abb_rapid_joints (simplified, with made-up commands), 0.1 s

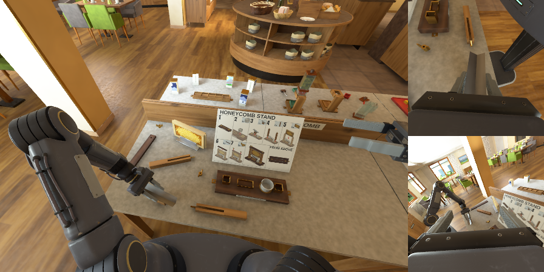R joints -38 -20 -68 97 41 90 99, 338 -326 1302, 43 88 -21, 83 -47 -31, 110. L joints 23 46 -11 107 25 55 22, 338 229 860, -22 -67 -71, -95 31 0, 44. Torso joints 573. Base. Camera 50 4 1584, 66 4 -75, 6 -100 0
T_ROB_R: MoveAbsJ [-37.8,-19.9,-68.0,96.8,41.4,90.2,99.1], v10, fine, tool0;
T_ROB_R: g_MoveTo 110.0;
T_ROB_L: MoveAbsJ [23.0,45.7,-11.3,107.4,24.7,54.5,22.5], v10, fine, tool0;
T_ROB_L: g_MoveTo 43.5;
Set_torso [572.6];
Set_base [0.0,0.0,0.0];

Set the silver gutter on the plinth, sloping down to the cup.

T_ROB_L: MoveAbsJ [22.7,44.5,-11.4,107.8,24.5,55.1,22.8], v50, fine, tool0;
T_ROB_L: g_MoveTo 33.6;
